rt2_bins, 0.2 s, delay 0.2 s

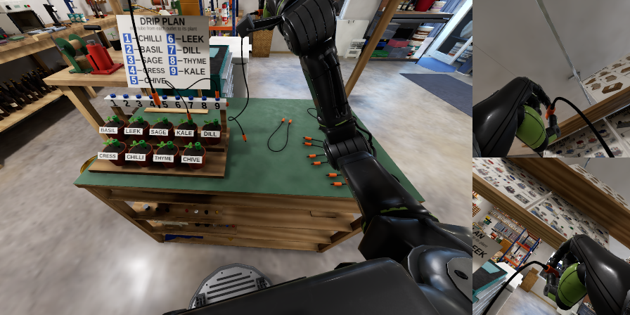R 626 -196 439, 88 -5 -48, 48 2 88, 2, tips 15 34 107, 19 55 108, 7 45 63, -10 43 56, -22 42 51. L 535 134 775, 92 -38 0, 0 0 -100, 2, tips 18 -34 106, 19 -56 108, 6 -45 63, -11 -43 56, -22 -42 50. Base. Camera 100 -16 493, 65 -14 -74, -21 -98 0

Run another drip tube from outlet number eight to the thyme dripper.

0 128 128 128 128 128 128 255 128 128 128 128 128 128 128 128 128 128 128 128 128 128 128 128 128 128 128 128 128 255 128 128 128 128 128 128 128 128 128 128 128 128 128 128 128 128 128 128
